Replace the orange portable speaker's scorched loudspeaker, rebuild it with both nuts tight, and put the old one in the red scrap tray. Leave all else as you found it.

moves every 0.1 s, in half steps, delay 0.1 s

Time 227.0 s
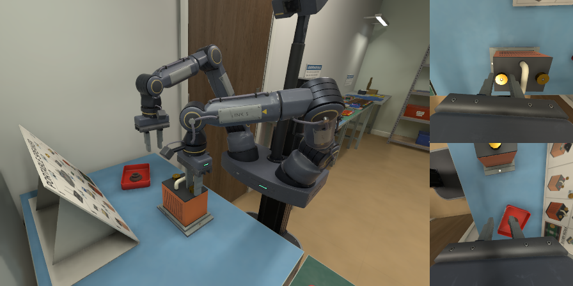C523 R447583421500600500425500434034e493502480 L488595376500600500428500570032e565521374

L500498500500388500500
L502498500500388500500
L502498500500390500500
L502498502500390500500
L502498502500390500500
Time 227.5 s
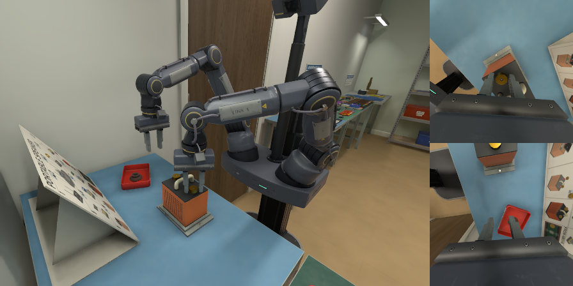C523 R447583421500600500425500434034e493502480 L488595375500600500407500464032e564516382

L504500500500388500500
L502500500500392500500
L502498500500392500500
L502498500500390500500
L502498502500388500500
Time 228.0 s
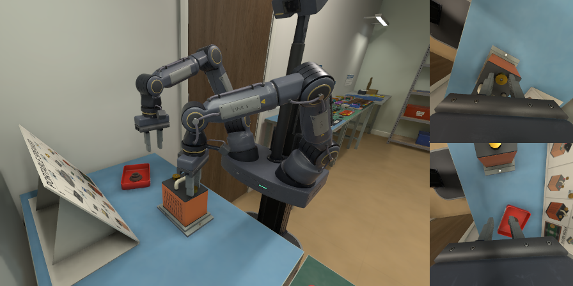C523 R447583421500600500425500434034e493502480 L488595375500600500473500404032e562513387

L502498502500390500500
L502498500500390500500
L502498500500388500500
L502498500500390500500
L502500500498390500500
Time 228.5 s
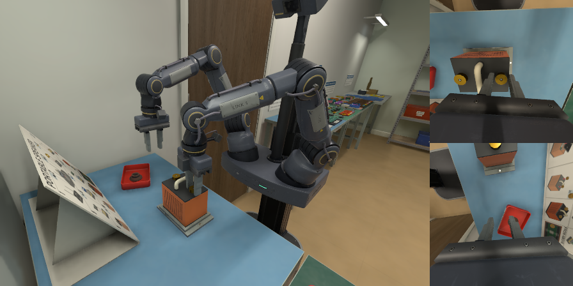C523 R447583421500600500425500434034e493502480 L488595376500600500570500429032e560511394

L502500502498392500500
L504500502500390500500
L504498500500390500500
L502498500500390500500
L502498500500390502500e490500520
